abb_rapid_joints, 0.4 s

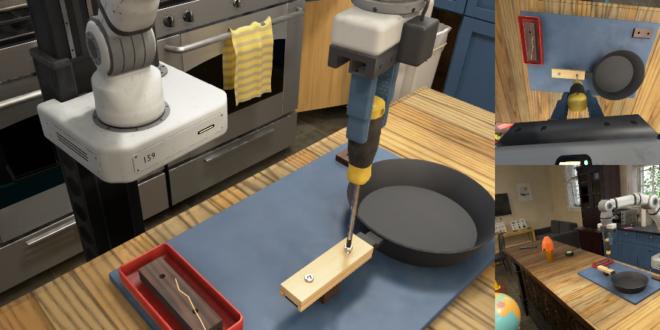R joints 9 34 59 -1 87 166, 678 -98 248, 1 -1 -100, -8 100 -1, 31. Torso joints 487. Camera 896 -503 508, -57 59 -58, 72 70 0
MoveAbsJ [8.9,33.6,58.9,-0.5,87.1,166.4], vmax, fine, tool0;
g_MoveTo 31.2;
Set_torso [487.0];

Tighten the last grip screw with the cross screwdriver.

MoveAbsJ [9.0,33.7,58.4,-0.4,87.6,135.5], vmax, fine, tool0;
g_MoveTo 21.9;
